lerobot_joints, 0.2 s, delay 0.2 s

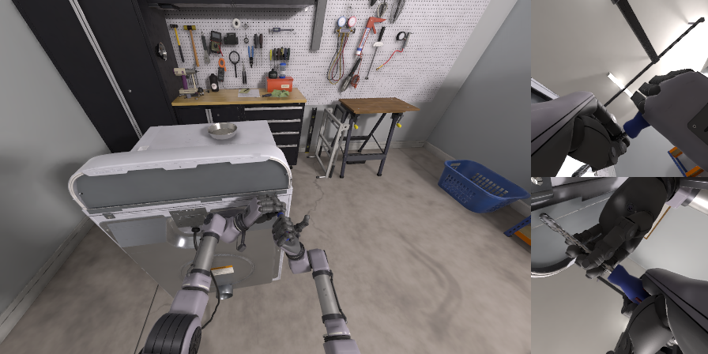R joints 28 -5 64 158 -82 93, 572 -84 966, 14 -32 94, -1 95 33, 17, tips 7 8 124, 22 42 67, 5 39 65, -11 37 63, -27 36 56. L joints 46 -5 47 122 -77 -95, 638 -57 904, 18 -98 -3, -1 3 -100, 0, tips 14 -47 122, 21 -50 125, 5 -47 124, -11 -48 122, -30 -55 109. Torso joints 262. Base. Head 0 40. Camera 244 -1 1385, 76 0 -64, 0 -100 0
{"right_j1.pos": 27.7, "right_j2.pos": -5.0, "right_j3.pos": 63.5, "right_j4.pos": 157.5, "right_j5.pos": -82.1, "right_j6.pos": 93.4, "right_grip.pos": 18, "right_thumb_x.pos": 7.3, "right_thumb_y.pos": 8.1, "right_thumb_z.pos": 123.9, "right_index_x.pos": 21.6, "right_index_y.pos": 42.0, "right_index_z.pos": 67.4, "right_middle_x.pos": 5.0, "right_middle_y.pos": 39.0, "right_middle_z.pos": 65.3, "right_ring_x.pos": -11.1, "right_ring_y.pos": 36.6, "right_ring_z.pos": 63.0, "right_little_x.pos": -26.7, "right_little_y.pos": 35.8, "right_little_z.pos": 56.0, "left_j1.pos": 46.4, "left_j2.pos": -4.5, "left_j3.pos": 47.1, "left_j4.pos": 122.1, "left_j5.pos": -77.2, "left_j6.pos": -94.9, "left_grip.pos": 0, "left_thumb_x.pos": 13.7, "left_thumb_y.pos": -46.7, "left_thumb_z.pos": 121.5, "left_index_x.pos": 20.7, "left_index_y.pos": -50.5, "left_index_z.pos": 124.9, "left_middle_x.pos": 5.0, "left_middle_y.pos": -47.3, "left_middle_z.pos": 124.3, "left_ring_x.pos": -10.8, "left_ring_y.pos": -47.7, "left_ring_z.pos": 122.5, "left_little_x.pos": -29.8, "left_little_y.pos": -55.3, "left_little_z.pos": 109.1, "t1.pos": 262.1, "forward.pos": 0.0, "left.pos": 0.0, "turn_left.pos": 0.0, "pan.pos": 0.0, "tilt.pos": 40.0}

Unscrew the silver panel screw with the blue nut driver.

{"right_j1.pos": 37.9, "right_j2.pos": -5.6, "right_j3.pos": 44.5, "right_j4.pos": 163.2, "right_j5.pos": -101.3, "right_j6.pos": 80.3, "right_grip.pos": 20, "right_thumb_x.pos": 7.4, "right_thumb_y.pos": 8.2, "right_thumb_z.pos": 123.9, "right_index_x.pos": 21.5, "right_index_y.pos": 43.0, "right_index_z.pos": 61.3, "right_middle_x.pos": 5.0, "right_middle_y.pos": 41.5, "right_middle_z.pos": 61.0, "right_ring_x.pos": -11.0, "right_ring_y.pos": 38.3, "right_ring_z.pos": 57.1, "right_little_x.pos": -26.7, "right_little_y.pos": 37.4, "right_little_z.pos": 53.7, "left_j1.pos": 46.7, "left_j2.pos": -3.8, "left_j3.pos": 46.8, "left_j4.pos": 122.7, "left_j5.pos": -77.3, "left_j6.pos": -94.8, "left_grip.pos": 0, "left_thumb_x.pos": 21.0, "left_thumb_y.pos": -81.6, "left_thumb_z.pos": 98.6, "left_index_x.pos": 18.5, "left_index_y.pos": -27.7, "left_index_z.pos": 112.3, "left_middle_x.pos": 5.0, "left_middle_y.pos": -38.0, "left_middle_z.pos": 117.8, "left_ring_x.pos": -9.8, "left_ring_y.pos": -41.1, "left_ring_z.pos": 119.1, "left_little_x.pos": -29.8, "left_little_y.pos": -52.3, "left_little_z.pos": 108.4, "t1.pos": 262.4, "forward.pos": -0.1, "left.pos": 0.0, "turn_left.pos": 0.0, "pan.pos": 0.1, "tilt.pos": 40.0}
